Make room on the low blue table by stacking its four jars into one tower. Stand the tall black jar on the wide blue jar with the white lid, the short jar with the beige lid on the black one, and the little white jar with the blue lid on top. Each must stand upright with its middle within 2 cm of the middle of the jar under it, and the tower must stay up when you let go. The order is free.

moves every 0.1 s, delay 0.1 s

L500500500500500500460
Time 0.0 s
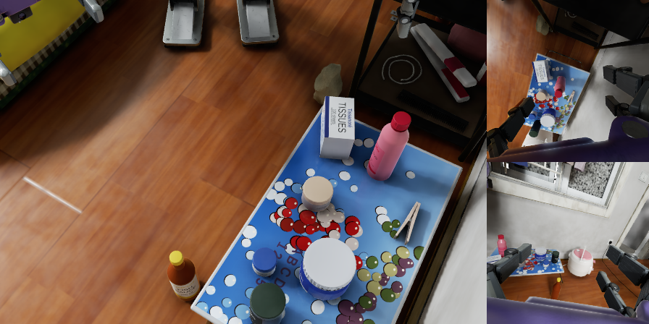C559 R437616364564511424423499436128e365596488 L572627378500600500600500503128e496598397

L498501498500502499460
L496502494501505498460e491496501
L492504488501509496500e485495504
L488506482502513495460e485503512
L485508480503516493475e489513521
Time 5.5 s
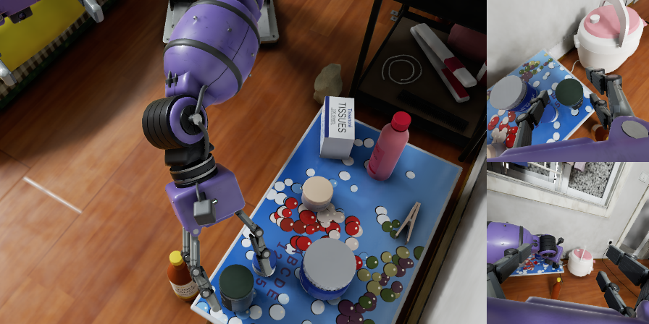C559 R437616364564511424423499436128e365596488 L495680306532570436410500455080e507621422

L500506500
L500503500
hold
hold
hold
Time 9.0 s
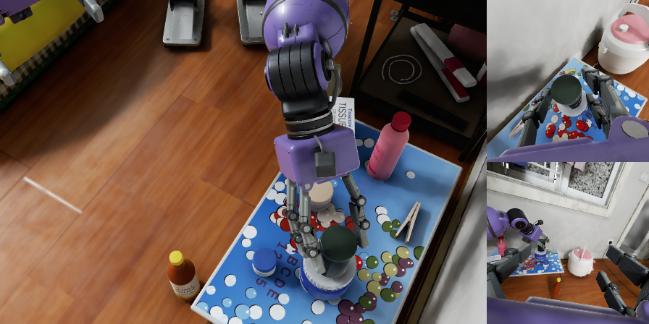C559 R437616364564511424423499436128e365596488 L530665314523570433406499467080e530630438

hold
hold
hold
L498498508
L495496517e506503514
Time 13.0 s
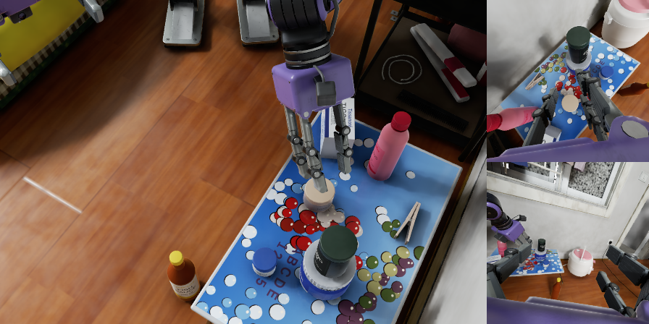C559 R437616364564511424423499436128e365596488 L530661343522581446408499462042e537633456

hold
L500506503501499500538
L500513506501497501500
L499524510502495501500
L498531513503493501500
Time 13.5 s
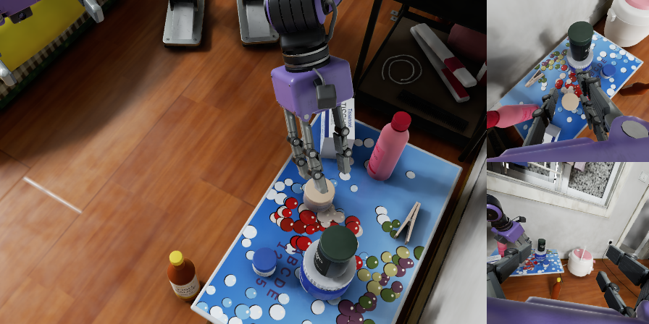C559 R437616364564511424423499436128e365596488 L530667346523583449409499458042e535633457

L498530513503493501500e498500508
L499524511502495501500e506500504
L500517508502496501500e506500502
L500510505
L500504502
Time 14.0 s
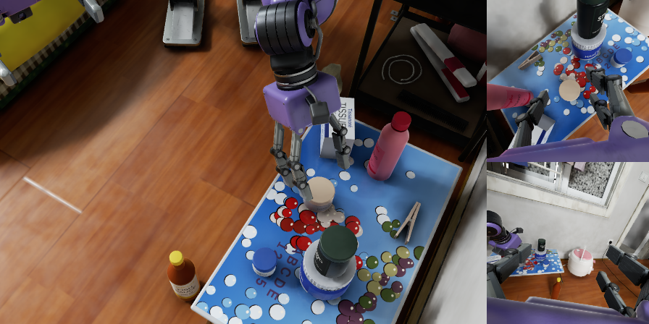C559 R437616364564511424423499436128e365596488 L529679351527585455414500450080e536633460

hold
hold
L501507499
L501514498500499500500
L502520497
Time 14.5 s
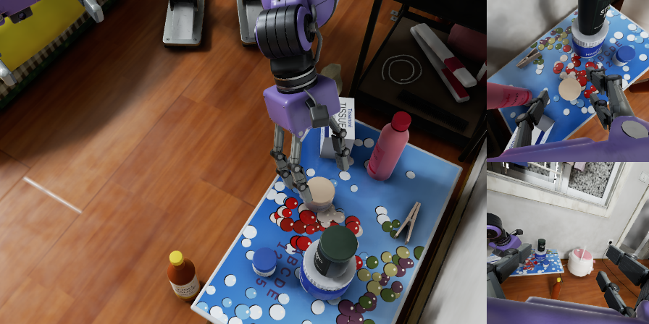C559 R437616364564511424423499436128e365596488 L530682351527585455414500449080e536633460

L501522498500500500460
L501518498500500500460
L500511499500500500460
L501505499
L500501500500500501467
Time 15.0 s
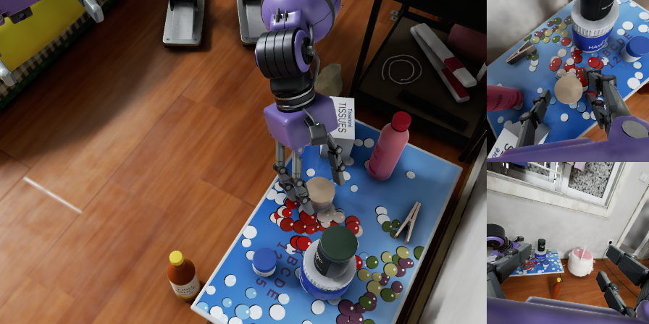C559 R437616364564511424423499436128e365596488 L530690350527585455414500449054e536633458

L500500500
hold
hold
hold
hold
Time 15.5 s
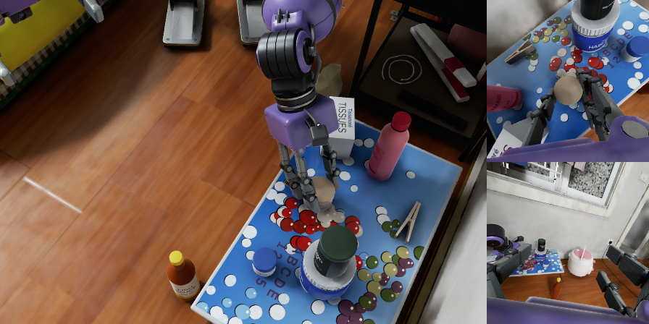C559 R437616364564511424423499436128e365596488 L530690350526585455414500449047e537633458

L500492501
L500483502e497500503
L500469502500499500500
L500458503500498500500
L500451501500497500500
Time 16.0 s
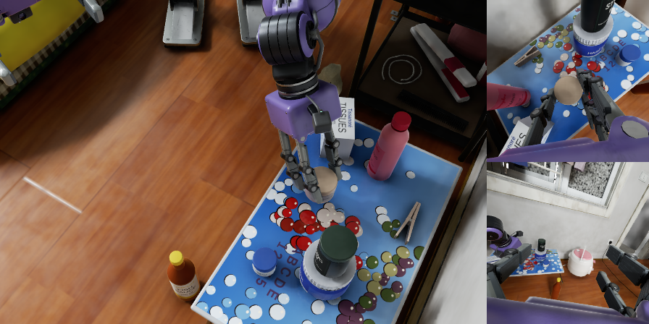C559 R437616364564511424423499436128e365596488 L530678351527585455415499448047e536633459

L500450498500496500500e493500487
L500450494500496500500e490499480
L500451489500496499500e491498472
L501454480500496499500e492495463
L501460472500496500500e492492456
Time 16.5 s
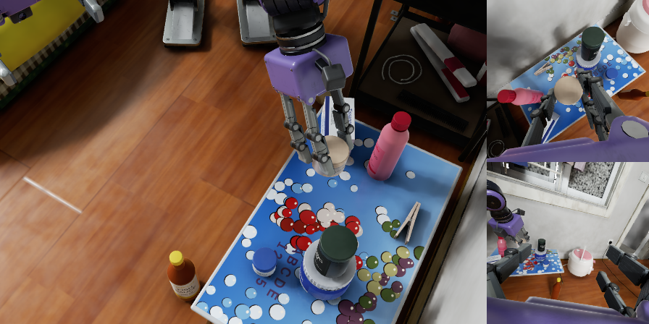C559 R437616364564511424423499436128e365596488 L530654348529585457418499443047e533633452

L500470463500497500500e492489452
L500481456500497500500e493486452
L500495454500497500500e494485457
L501505456499497500500e495486465
L501513463499498499500
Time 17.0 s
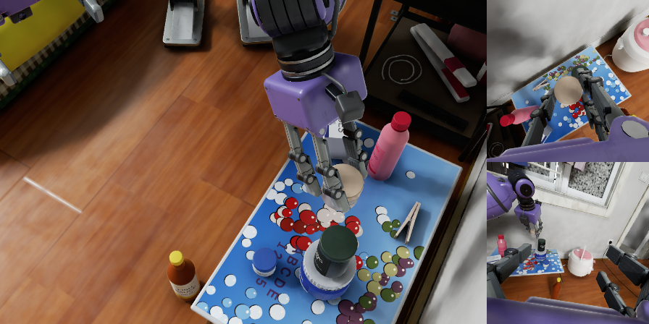C559 R437616364564511424423499436128e365596488 L530644326532586460422500437047e529626427

L500514472499499500500
L500512482
L500508490
L500505496499500500500
hold
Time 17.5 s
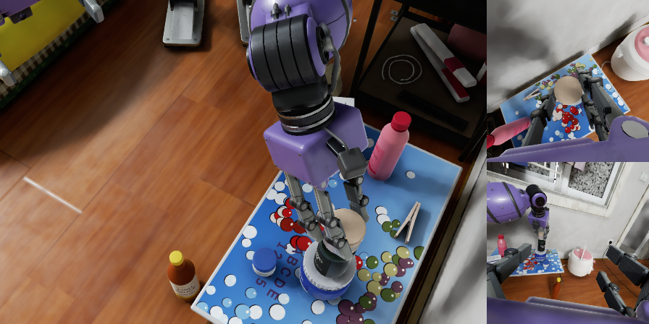C559 R437616364564511424423499436128e365596488 L530650314533586460423499436047e528622418

hold
hold
L494498502
L488497503
L480496505
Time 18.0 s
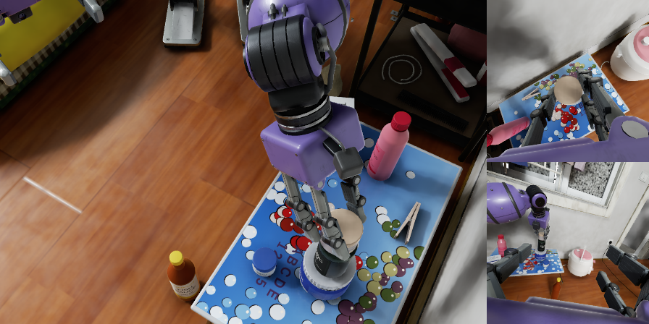C559 R437616364564511424423499436128e365596488 L528649315533585460423499436047e527622418

L474496507
L474498507
L478501506
L485503504
L492503502e492500503
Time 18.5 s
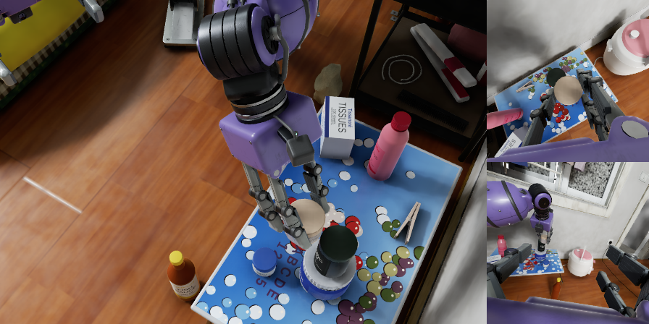C559 R437616364564511424423499436128e365596488 L516649318533585460423499436047e521622419

L496502501
hold
hold
L501504500
L501507500500500500533
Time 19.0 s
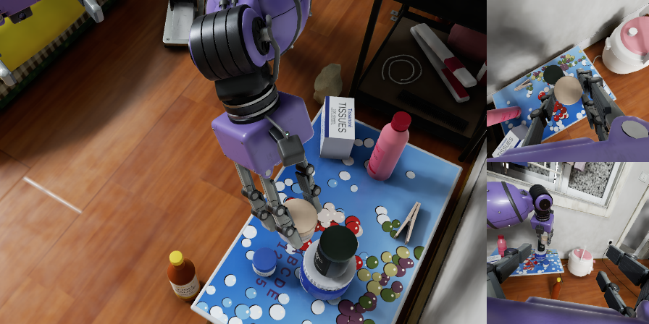C559 R437616364564511424423499436128e365596488 L515650319533585460423499436047e519622420

L500507500
hold
hold
L500500500
hold
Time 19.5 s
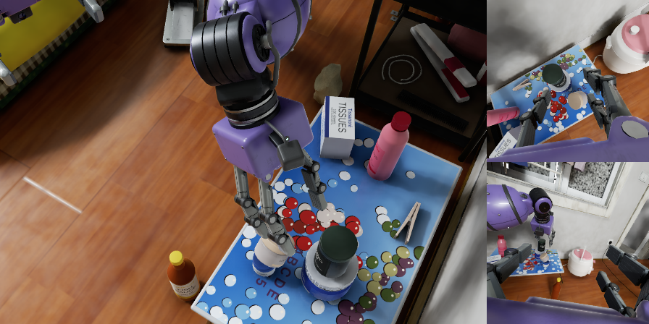C559 R437616364564511424423499436128e365596488 L515652318533585460423499436079e519623420

hold
hold
hold
hold
hold
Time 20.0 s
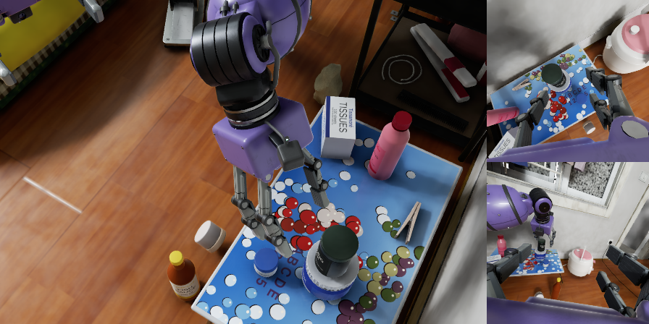C559 R437616364564511424423499436128e365596488 L515652319533585460423499436080e519623421

hold
hold
hold
hold
hold
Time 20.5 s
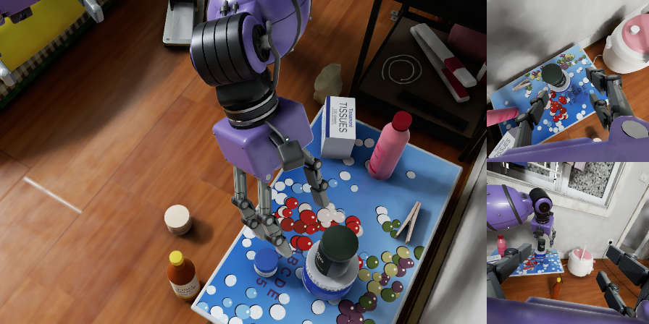C559 R437616364564511424423499436128e365596488 L515652319533585460423499436080e519623421

L494503505500502500500
L486508512500505500500
L476516520500509500500
L468522526500513500500
L465526529500514500500e506512530
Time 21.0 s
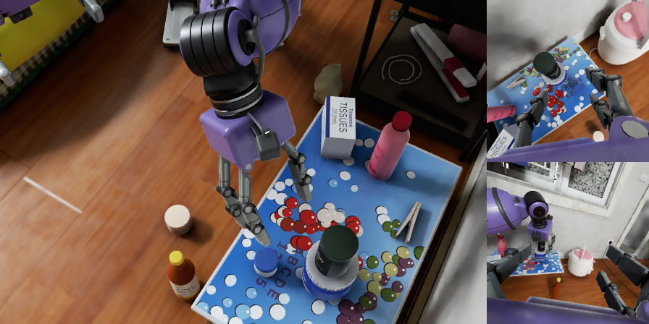C559 R437616364564511424423499436128e365596488 L506658327528585456416500446080e519626430

L466528529500514500500e515510525
L467530529500514500500e524508519
L467532529500515500500e519507518
L469534528500515500500
L470535527500514501500
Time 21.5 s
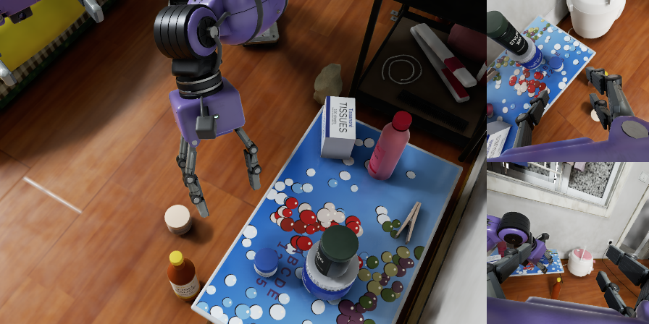C559 R437616364564511424423499436128e365596488 L487675343516585450404500471080e527631442

L470537526501514501500e510503513
L471539525501515500500
L473540523500515500500e509501505
L474541520500514501500e507500502
L477544516500514501500
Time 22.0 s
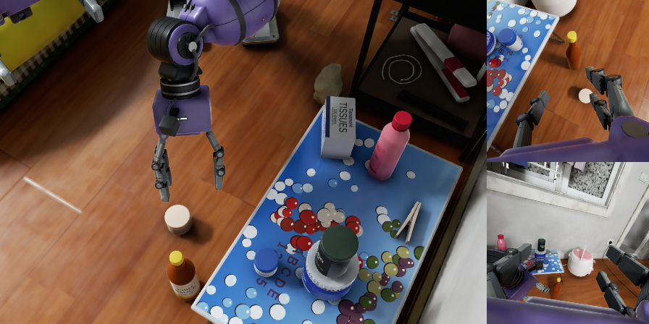C559 R437616364564511424423499436128e365596488 L473694355503585448400501495080e530632446

L480545512500514500500
L486540507500511500500
L490533501501508501500
L495524498
L498514497
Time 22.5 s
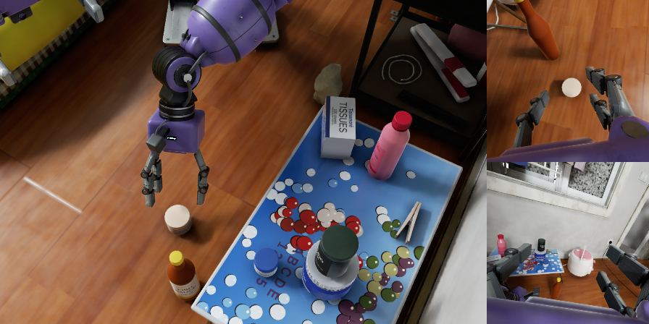C559 R437616364564511424423499436128e365596488 L465715359493585448401501515080e529631443

L500506499
L500501499
hold
hold
L500508498
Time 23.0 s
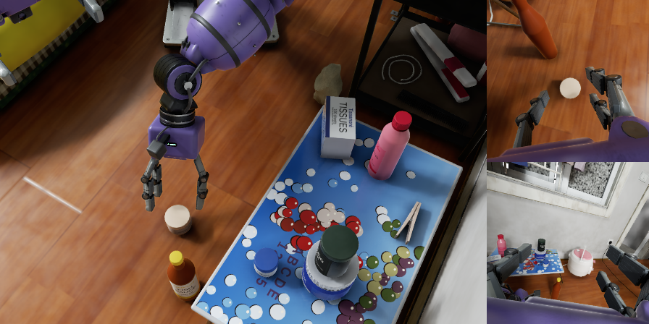C559 R437616364564511424423499436128e365596488 L465718359492585449401500515080e527631441

L500517497499500500500
L499525496
L499528496
L499521496
L500512498500500500460
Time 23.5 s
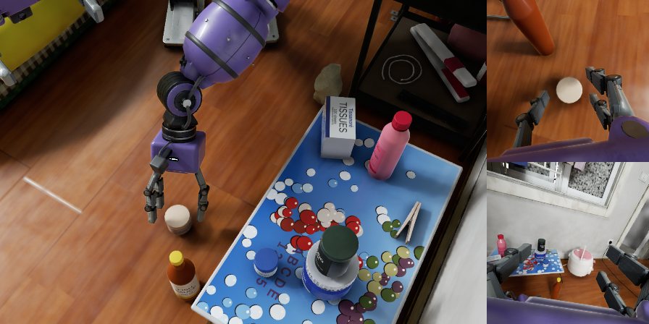C559 R437616364564511424423499436128e365596488 L464729357492585448401500515080e521629437

L499505499500500500460
L500503500500500500460
hold
L500500500500500500466
hold
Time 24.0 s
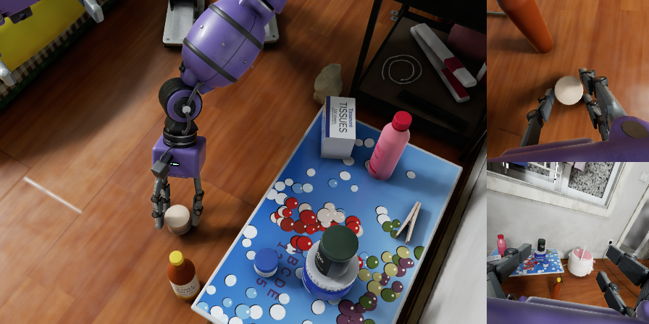C559 R437616364564511424423499436128e365596488 L464731356492585448401500515048e518628435

hold
hold
L500500500500500500491
hold
hold
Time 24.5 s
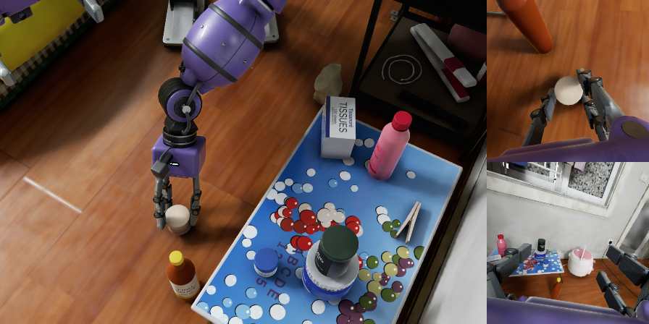C559 R437616364564511424423499436128e365596488 L464731356492585448401500515046e518628435

L503492499
L506482499
L511469498500497500500
L515459497499493500500e522507519
L519454495499488500500e516506519
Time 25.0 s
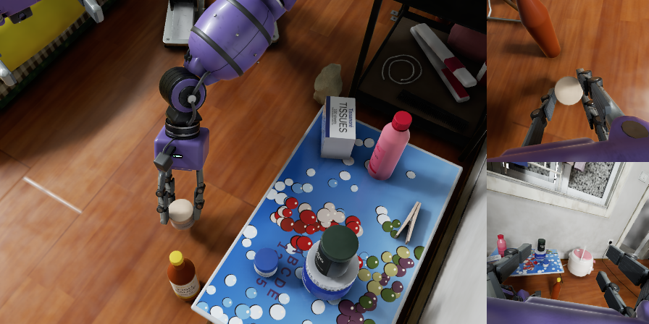C559 R437616364564511424423499436128e365596488 L468718356494585448401500510046e528631441

L521453494499485500500e510504515
L521452492500484499500e505502510
L523453491500484499500e501501506
L523454490500484500500
L524455488499484500500
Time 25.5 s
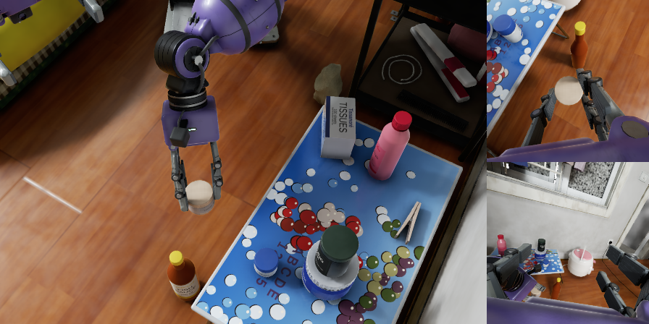C559 R437616364564511424423499436128e365596488 L480693352509585448402499482046e531632446

L525455486499484499500
L526456486500484499500
L526457485500483500500
L527458483500483500500
L528459481500484499500e490495481
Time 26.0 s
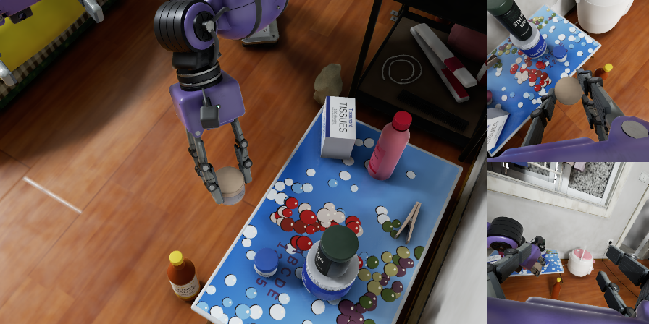C559 R437616364564511424423499436128e365596488 L494670344523585453411499454046e529631440

L530461480500484499500
L531463479499484499500
L533466477499484500500
L534470474500484500500
L535474472500484500500
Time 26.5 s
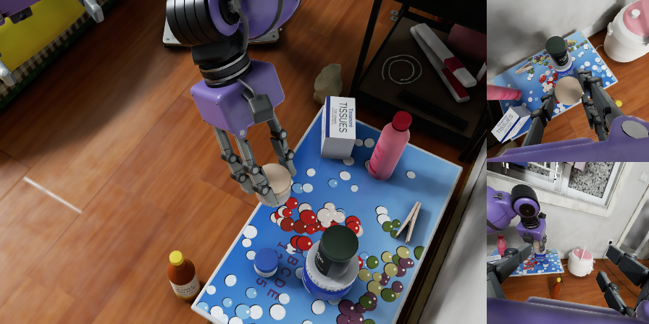C559 R437616364564511424423499436128e365596488 L511651332536585462428499430046e527626426

L536482470500485499500
L535491469500486499500
L529500472499490500500
L522506477499495500500
L514508484
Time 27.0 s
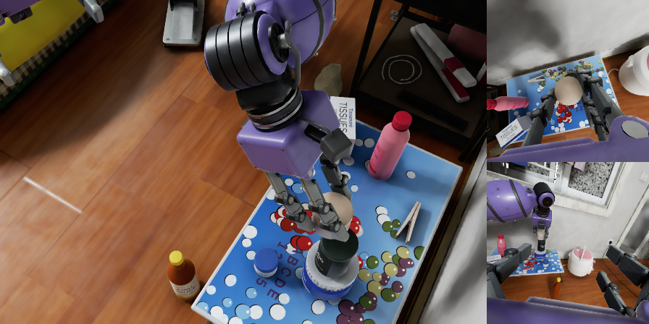C559 R437616364564511424423499436128e365596488 L527647318543585471445500417046e528619413

L508507491
L504503496
L501501499
hold
hold
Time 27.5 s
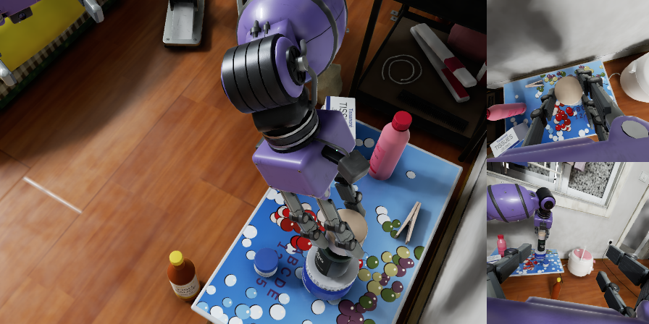C559 R437616364564511424423499436128e365596488 L530649314544585471445499417046e529617410

hold
L499504500
L499509500500500500534
L500508500
L500503500
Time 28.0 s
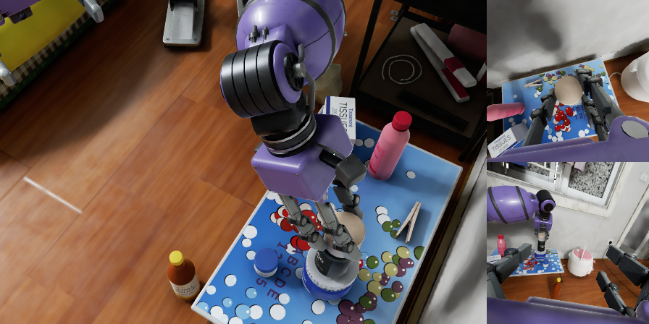C559 R437616364564511424423499436128e365596488 L530651314544585470445499417046e529618410

hold
hold
hold
hold
hold
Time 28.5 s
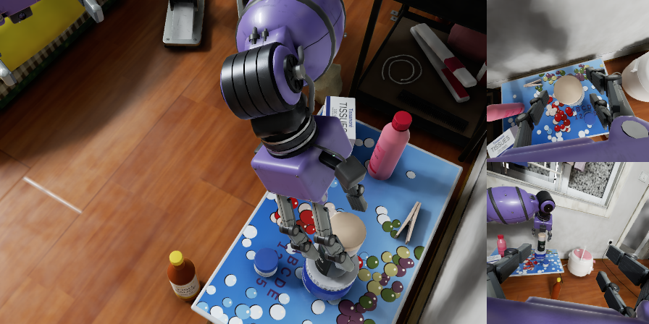C559 R437616364564511424423499436128e365596488 L530652314544585471445499417080e529618410

hold
L494499504
L486500508500501500500
L475507511501506501500e489507512
L468516513502511502500
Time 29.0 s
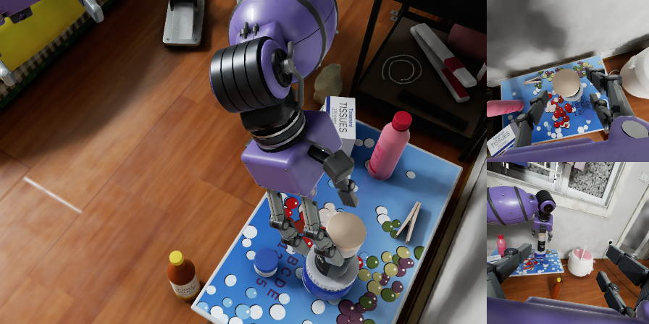C559 R437616364564511424423499436128e365596488 L524653317542585469442499419080e527619413

L466527512503514502500
L469534507503516502487
L473539504503516503500
L478538501502516503500
L485535500502514503500
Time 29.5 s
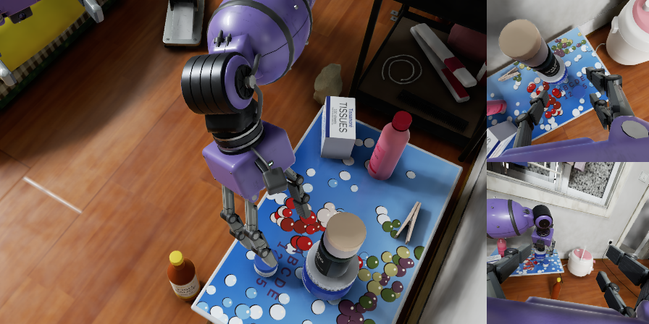C559 R437616364564511424423499436128e365596488 L508671321529588464421501438076e525623420

L490529498502510503500
L495519497501506502500
L498511497
L500505499
hold
